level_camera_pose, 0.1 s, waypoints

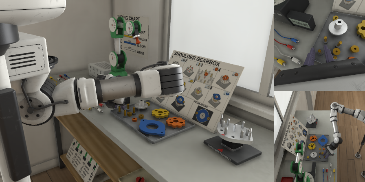R -83 497 1090, 25 73 64, 94 -1 -35, 30. Base. Camera 538, 0 36 93, 100 0 0
R479624523525573564594499465030 B500500500

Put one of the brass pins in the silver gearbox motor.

R479624522525573564594499465003
